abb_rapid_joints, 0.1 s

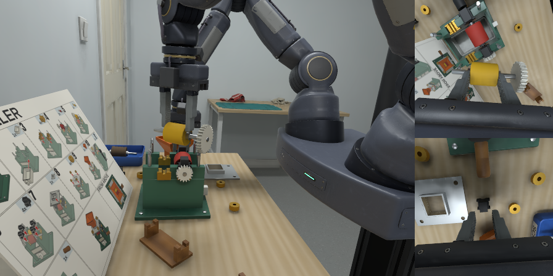R joints 11 40 2 109 -39 34 -66, 435 -259 79, 0 0 -100, 100 -1 0, 29. L joints -10 46 30 90 -42 68 -68, 462 0 220, 0 0 -100, -82 57 0, 48. Torso joints 529. Base. Camera 490 553 345, -16 -95 -27, -99 15 6
T_ROB_R: MoveAbsJ [10.7,39.5,1.6,109.1,-39.2,34.2,-65.7], vmax, fine, tool0;
T_ROB_R: g_MoveTo 28.5;
T_ROB_L: MoveAbsJ [-9.5,46.5,30.5,89.8,-41.9,67.6,-67.8], vmax, fine, tool0;
T_ROB_L: g_MoveTo 47.5;
Set_torso [529.1];
Set_base [0.0,0.0,0.0];

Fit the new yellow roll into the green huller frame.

T_ROB_L: MoveAbsJ [-11.2,50.0,32.0,85.4,-43.3,70.1,-75.7], vmax, fine, tool0;
T_ROB_L: g_MoveTo 37.7;
